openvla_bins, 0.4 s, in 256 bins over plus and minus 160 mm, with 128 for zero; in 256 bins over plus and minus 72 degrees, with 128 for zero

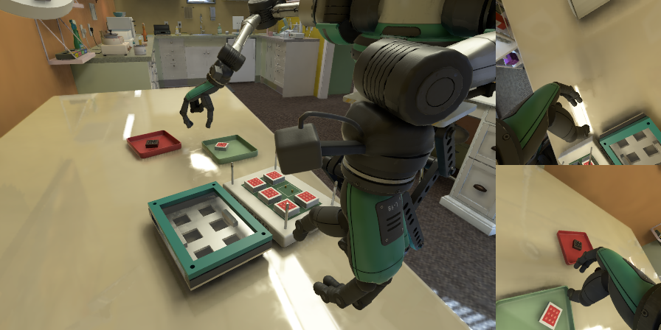R -154 -130 859, -1 89 46, -99 -7 12, 43, tips 15 18 124, 24 76 126, 6 75 125, -9 41 66, -21 39 59. L 80 113 330, -35 43 84, -43 -87 26, 48, tips 15 -15 124, 23 -78 125, 7 -79 125, -10 -40 66, -21 -39 59. Base. Camera 380, 1 -88 -47

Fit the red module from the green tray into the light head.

168 146 134 128 133 131 114 128 128 128 128 128 128 128 128 128 128 128 128 128 128 128 128 128 128 128 128 128 129 128 128 128 128 128 128 128 128 128 128 128 128 128 128 128 128 128 128
